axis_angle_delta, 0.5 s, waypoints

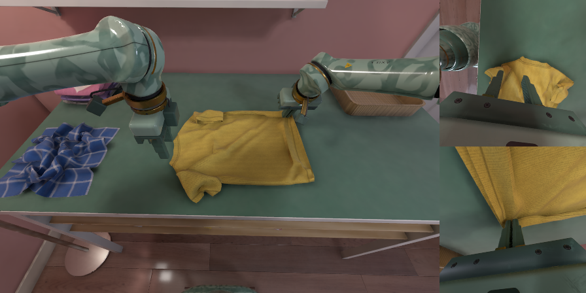R 658 -231 34, 38 3 -92, -1 100 3, 3. L 444 125 127, 0 -1 -100, 100 0 0, 40. Base. Head 0 52. Camera 180 0 456, 62 0 -78, 0 -100 0

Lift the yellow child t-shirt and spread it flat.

right position: -2.5 2.7 -0.1; rotation: 0.34 -0.92 0.18 0.8; gripper: 0.1
left position: 0.0 0.0 0.0
base: 2.3 -2.5 -0.1
